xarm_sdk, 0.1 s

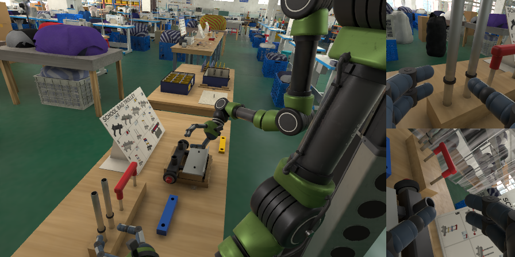R 399 -218 178, 69 71 -16, 44 -24 86, 33, tips 0 -26 145, 12 25 147, -12 25 147. L 521 247 138, 86 -50 -9, -50 -86 0, 40, tips 0 29 145, 12 -28 146, -12 -28 147. Base. Camera 280 582 685, 12 -87 -49, -98 -18 7
right.set_servo_cartesian([398.8, -218.1, 177.5, 100.3, -28.7, 130.7])
right.set_gripper_position(226)
right.move_thumb(0.0, -25.7, 145.0)
right.move_index(11.5, 24.8, 146.5)
right.move_middle(-11.5, 24.9, 146.7)
left.set_servo_cartesian([521.2, 247.4, 137.7, 176.9, -85.0, -27.1])
left.set_gripper_position(266)
left.move_thumb(0.0, 29.0, 145.4)
left.move_index(11.5, -27.7, 146.4)
left.move_middle(-11.5, -27.6, 146.5)
base.move(0.0, 0.0, 0.0)

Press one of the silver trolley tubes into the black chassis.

right.set_servo_cartesian([398.4, -218.3, 177.6, 100.2, -28.7, 130.7])
right.set_gripper_position(231)
right.move_thumb(0.0, -25.9, 145.1)
right.move_index(11.5, 24.9, 146.4)
right.move_middle(-11.5, 24.9, 146.6)
left.set_servo_cartesian([526.5, 246.9, 135.8, 179.3, -85.0, -29.9])
left.set_gripper_position(267)
left.move_thumb(0.0, 29.0, 145.3)
left.move_index(11.5, -27.8, 146.3)
left.move_middle(-11.5, -27.7, 146.5)
base.move(0.0, -0.1, 0.0)
